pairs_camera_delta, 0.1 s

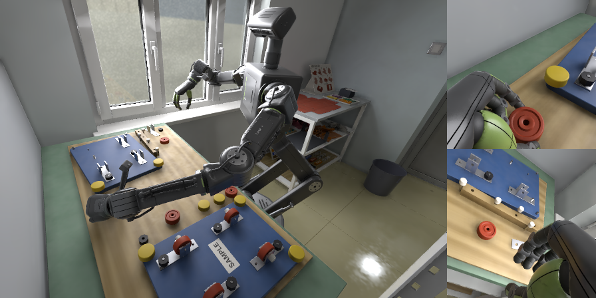R -215 -226 1088, -7 85 52, -88 19 -44, 27, tips 15 26 125, 21 67 125, 4 68 125, -12 68 122, -28 70 109. L -372 181 669, -15 31 94, 99 0 16, 26, tips 15 -18 124, 16 -74 125, 6 -44 66, -10 -41 58, -22 -41 53. Base. Camera 565, 8 -85 -52

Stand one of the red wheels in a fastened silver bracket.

R: position x=+0 y=+0 z=+0 rotation rx=-0.1 ry=+0.0 rz=+0.0 grip=-1 thumb thumb_x=+0 thumb_y=+0 thumb_z=+0 index index_x=+0 index_y=-1 index_z=+0 middle middle_x=+0 middle_y=-1 middle_z=+0 ring ring_x=+0 ring_y=+0 ring_z=+0 little little_x=+0 little_y=+0 little_z=+0 | L: position x=+0 y=-18 z=-9 rotation rx=-1.6 ry=+0.6 rz=+0.7 grip=-15 thumb thumb_x=+1 thumb_y=-18 thumb_z=-3 index index_x=+2 index_y=+17 index_z=-4 middle middle_x=+0 middle_y=+0 middle_z=-2 ring ring_x=+0 ring_y=+0 ring_z=-1 little little_x=+0 little_y=-1 little_z=-1 | base forward=+0 left=+0 turn_left=+0.0
